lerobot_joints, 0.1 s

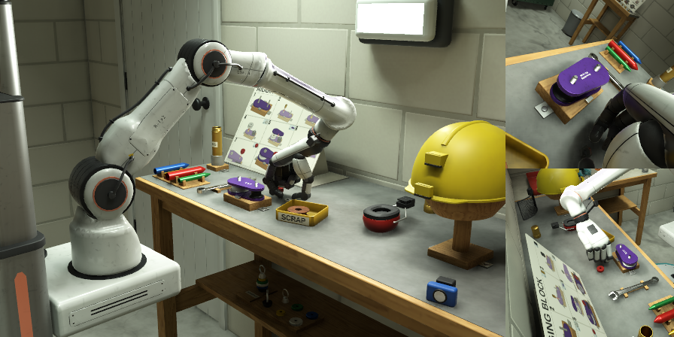R joints 11 39 78 3 100 -157, 629 0 5, -1 0 -100, -25 97 0, 13, tips 24 42 155, 24 91 157, 9 62 106, -14 57 94, -30 56 85. Torso joints 457. Base. Camera -511 -1127 533, 64 72 -26, 74 -67 -1
{"j1.pos": 11.4, "j2.pos": 38.8, "j3.pos": 78.4, "j4.pos": 2.6, "j5.pos": 99.6, "j6.pos": -156.7, "grip.pos": 10, "thumb_x.pos": 24.1, "thumb_y.pos": 42.0, "thumb_z.pos": 154.7, "index_x.pos": 24.4, "index_y.pos": 91.3, "index_z.pos": 156.5, "middle_x.pos": 9.0, "middle_y.pos": 61.6, "middle_z.pos": 105.6, "ring_x.pos": -13.9, "ring_y.pos": 57.3, "ring_z.pos": 93.6, "little_x.pos": -30.4, "little_y.pos": 55.5, "little_z.pos": 84.6, "t1.pos": 457.1, "forward.pos": 0.0, "left.pos": 0.0, "turn_left.pos": 0.0}

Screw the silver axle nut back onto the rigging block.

{"j1.pos": 11.4, "j2.pos": 39.1, "j3.pos": 79.0, "j4.pos": 3.2, "j5.pos": 98.3, "j6.pos": -156.8, "grip.pos": 9, "thumb_x.pos": 23.8, "thumb_y.pos": 42.0, "thumb_z.pos": 154.3, "index_x.pos": 24.0, "index_y.pos": 91.2, "index_z.pos": 156.5, "middle_x.pos": 8.9, "middle_y.pos": 61.7, "middle_z.pos": 105.8, "ring_x.pos": -14.0, "ring_y.pos": 57.4, "ring_z.pos": 93.7, "little_x.pos": -30.1, "little_y.pos": 55.5, "little_z.pos": 84.7, "t1.pos": 457.2, "forward.pos": -0.1, "left.pos": -0.1, "turn_left.pos": 0.0}
